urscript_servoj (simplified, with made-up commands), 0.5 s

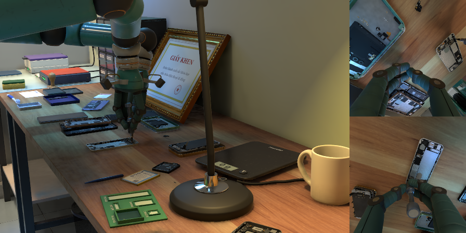R joints 122 54 -99 101 99 -70 -40, 508 -101 64, 1 0 -100, -34 94 -1, 3, tips 0 -10 145, 12 9 146, -12 12 145. L joints 105 34 -73 58 -79 91 -91, 563 42 38, -28 -12 -95, -70 -65 29, 0, tips 0 6 145, 12 -4 146, -12 -3 146. Torso joints 381. Base. Camera 71 -1256 391, 43 87 -25, 89 -45 -2
right: servoj([2.1298, 0.9442, -1.7213, 1.7618, 1.7243, -1.2181, -0.6908])
right: rq_move(249)
right: set_thumb([0.000, -0.010, 0.145])
right: set_index([0.012, 0.009, 0.146])
right: set_middle([-0.012, 0.012, 0.145])
left: servoj([1.8401, 0.5856, -1.2756, 1.0203, -1.3722, 1.5885, -1.5874])
left: rq_move(255)
left: set_thumb([0.000, 0.006, 0.145])
left: set_index([0.012, -0.004, 0.146])
left: set_middle([-0.012, -0.003, 0.146])
set_torso([0.381])
set_base([0.000, 0.000, 0.0000])

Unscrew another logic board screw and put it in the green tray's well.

right: servoj([2.1139, 0.9433, -1.7058, 1.7573, 1.7156, -1.2289, -0.8773])
right: rq_move(255)
right: set_thumb([0.000, 0.011, 0.134])
right: set_index([0.012, -0.001, 0.142])
right: set_middle([-0.012, -0.009, 0.135])
left: servoj([1.8395, 0.5840, -1.2762, 1.0175, -1.3723, 1.5883, -1.5890])
left: set_thumb([0.000, 0.004, 0.144])
left: set_index([0.012, -0.002, 0.145])
left: set_middle([-0.012, -0.002, 0.146])
set_base([0.000, 0.000, -0.0001])
